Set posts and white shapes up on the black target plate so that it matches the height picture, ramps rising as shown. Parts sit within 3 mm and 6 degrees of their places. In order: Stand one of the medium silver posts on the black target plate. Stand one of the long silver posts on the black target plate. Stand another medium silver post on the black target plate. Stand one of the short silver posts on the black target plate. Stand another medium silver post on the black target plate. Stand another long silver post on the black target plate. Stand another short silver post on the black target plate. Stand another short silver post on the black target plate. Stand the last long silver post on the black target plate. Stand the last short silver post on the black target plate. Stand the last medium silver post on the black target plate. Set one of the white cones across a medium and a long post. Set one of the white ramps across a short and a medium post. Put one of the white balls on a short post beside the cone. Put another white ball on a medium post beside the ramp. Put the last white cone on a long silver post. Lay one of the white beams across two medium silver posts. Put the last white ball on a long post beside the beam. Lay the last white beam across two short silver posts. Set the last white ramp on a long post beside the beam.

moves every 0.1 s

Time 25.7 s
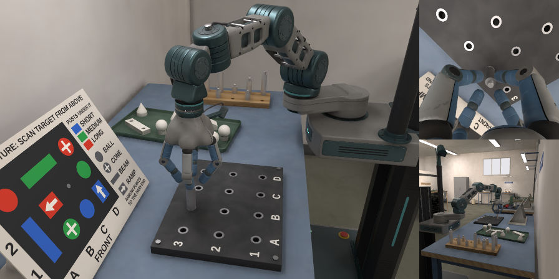C528 R486617423500600499491499400033t500474657i526500657m500526657r474500657e534544477

R515474540500502500500
R519482552500505500500
R521487558500508500500
R522492560500512501500
R522495560499515501500
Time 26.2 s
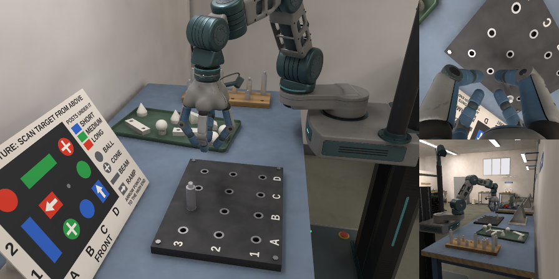C528 R495608449497600498480498402033t500474657i526500658m500526657r474500658e545527502

R522496561499517501500
R522496560500519501500
R523496560500519501500
R523496560500520501500
R522496560500520502500
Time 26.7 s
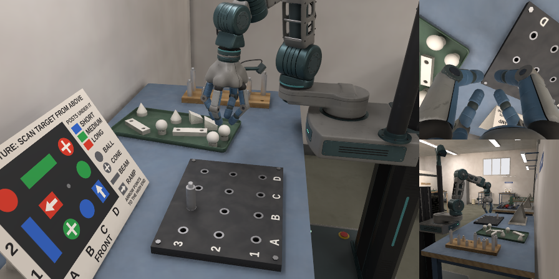C528 R507606480493600497449494414033t500474657i526500658m500526657r474500658e561518529

R522497559500520502500
R522497559501519502500
R522496560501520501500
R522496560501520501500
R522496559501520502500e537506540
